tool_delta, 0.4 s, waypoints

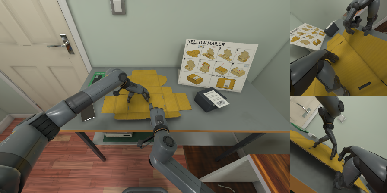R 42 517 350, -4 80 60, -3 -60 80, 20, tips 16 22 104, 26 74 109, 6 44 75, -13 40 67. L -42 540 479, 3 100 4, -99 4 -12, 96, tips 15 12 121, 29 -106 123, 6 -106 125, -18 -107 121. Base. Head 0 47. Camera 556, 0 73 69, 100 0 0

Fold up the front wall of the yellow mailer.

R500509505499500500497t503502503i500500500m500500500r500500500 L506503525495503504490t504497501i500500500m500505503
